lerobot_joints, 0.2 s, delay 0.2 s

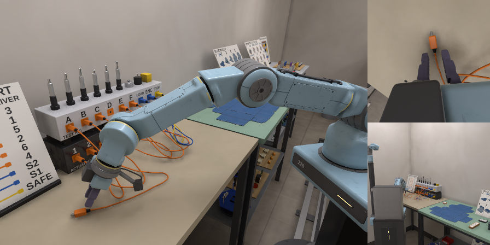R joints -4 70 -6 46 4 41 -25, 857 35 907, 49 8 -87, 14 -99 -1, 24. Torso joints 566. Base. Camera 733 525 1325, -20 -89 -41, -98 22 1
{"j1.pos": -3.6, "j2.pos": 70.0, "j3.pos": -5.5, "j4.pos": 46.0, "j5.pos": 3.6, "j6.pos": 40.8, "j7.pos": -25.1, "grip.pos": 33, "t1.pos": 566.5, "forward.pos": 0.0, "left.pos": 0.0, "turn_left.pos": 0.0}

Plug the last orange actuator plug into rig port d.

{"j1.pos": -2.8, "j2.pos": 76.0, "j3.pos": -4.6, "j4.pos": 37.6, "j5.pos": 2.8, "j6.pos": 43.1, "j7.pos": -27.4, "grip.pos": 33, "t1.pos": 566.6, "forward.pos": -0.1, "left.pos": 0.0, "turn_left.pos": 0.0}
